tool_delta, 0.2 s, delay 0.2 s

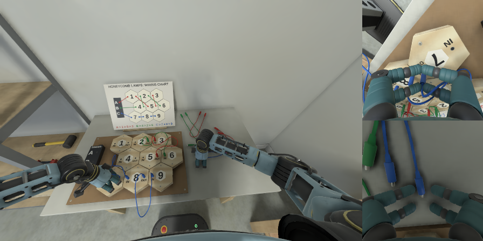R 106 679 304, -1 100 0, -3 0 -100, 24, tips 19 -19 109, 19 21 109, -19 20 109, -19 -20 109. L -309 604 171, 17 98 12, -77 6 64, 0, tips 19 4 110, 19 -7 110, -19 -9 109, -19 8 107. Base. Head -5 48. Camera 673, 0 74 67, 100 0 0

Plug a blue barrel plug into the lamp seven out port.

R500499503500499500503t500499501i500500502m500500500r500500499 L495498475500500500500t500494495i500509493m500507495r500495497
